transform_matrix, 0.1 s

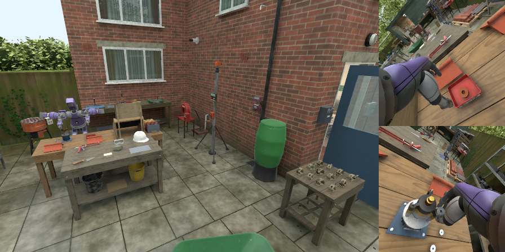R 491 -177 977, 0 0 -100, 98 -19 0, 18, tips 15 30 124, 24 63 125, 6 63 125, -10 41 63. L 494 231 1004, 3 9 -100, -100 -1 -3, 49, tips 15 -3 124, 15 -90 125, 6 -44 74, -10 -40 66. Base. Camera 4045 543 2097, -85 40 -34, 42 91 1
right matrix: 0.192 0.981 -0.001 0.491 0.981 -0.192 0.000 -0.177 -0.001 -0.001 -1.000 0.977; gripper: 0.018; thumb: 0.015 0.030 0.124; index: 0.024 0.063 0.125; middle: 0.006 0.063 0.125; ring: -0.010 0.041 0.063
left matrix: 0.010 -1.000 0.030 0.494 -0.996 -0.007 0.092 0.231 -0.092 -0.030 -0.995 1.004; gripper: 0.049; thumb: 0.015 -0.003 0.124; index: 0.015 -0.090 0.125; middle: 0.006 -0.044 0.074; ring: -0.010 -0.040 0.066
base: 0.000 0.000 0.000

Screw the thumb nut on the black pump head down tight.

right matrix: 0.630 0.777 -0.001 0.492 0.777 -0.630 0.000 -0.177 -0.001 -0.001 -1.000 0.977; gripper: 0.003; thumb: 0.016 0.046 0.119; index: 0.023 0.056 0.123; middle: 0.005 0.056 0.122; ring: -0.010 0.041 0.061
left matrix: 0.010 -1.000 0.029 0.494 -0.996 -0.007 0.091 0.231 -0.091 -0.030 -0.995 1.004; index: 0.015 -0.091 0.125
